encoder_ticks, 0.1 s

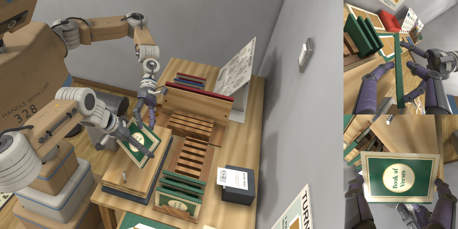R joints 104 7 -92 101 -62 -11 35, 420 49 224, 34 45 -83, -85 53 -6, 126, tips 0 -86 139, 0 83 141. L joints 86 56 -94 115 -17 10 -134, 433 83 260, 27 -89 -37, -43 -45 78, 26, tips 0 21 146, 0 -22 146. Torso joints 507. Base. Camera 680 -473 914, -19 69 -69, 94 32 6
3233,2129,1006,3201,1340,1926,2452,126,0,-86,139,0,83,141,3028,2679,975,3358,1855,2164,526,26,0,21,146,0,-22,146,507,0,0,2048

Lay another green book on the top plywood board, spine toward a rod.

3234,2129,1006,3201,1340,1927,2452,126,0,-72,145,0,59,149,3030,2687,977,3361,1853,2169,527,26,0,21,146,0,-21,146,507,0,0,2048
